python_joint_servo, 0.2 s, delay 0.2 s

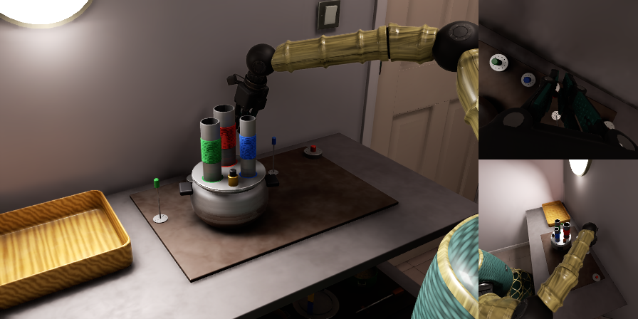R joints 133 30 44 81 117 61 36, 931 -230 146, 37 0 -93, 0 -100 0, 12. Torso joints 404. Base. Camera -68 653 702, 67 -59 -45, -66 -75 -2
arm.servo_j([2.324, 0.520, 0.771, 1.413, 2.047, 1.062, 0.631])
arm.gripper.move(0.012)
torso.move(0.404)
base.move(0.000, 0.000, 0.000)

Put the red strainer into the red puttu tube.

arm.servo_j([2.350, 0.540, 0.776, 1.414, 2.055, 1.091, 0.611])
arm.gripper.move(0.000)
